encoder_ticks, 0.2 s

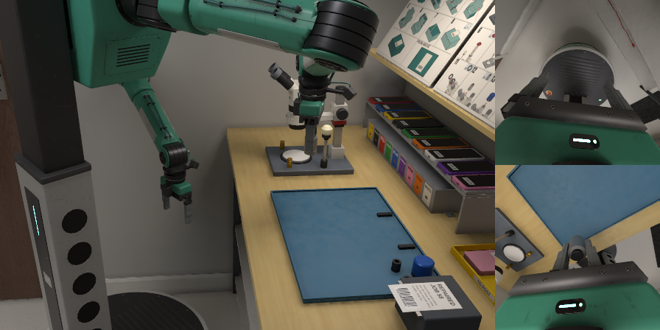R joints 74 83 -101 128 69 -71 107, 386 -401 1011, 2 -2 -100, -85 -53 -1, 31. L joints 39 18 -115 88 33 -60 99, 269 46 651, 0 0 -100, 0 -100 0, 110. Torso joints 810. Base. Camera -518 -1132 1494, 62 66 -43, 73 -68 2
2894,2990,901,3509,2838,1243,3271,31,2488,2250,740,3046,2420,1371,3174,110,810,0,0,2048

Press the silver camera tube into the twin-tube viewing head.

2964,2906,901,3496,2883,1189,3330,1,2488,2250,740,3047,2420,1371,3175,110,810,0,0,2048
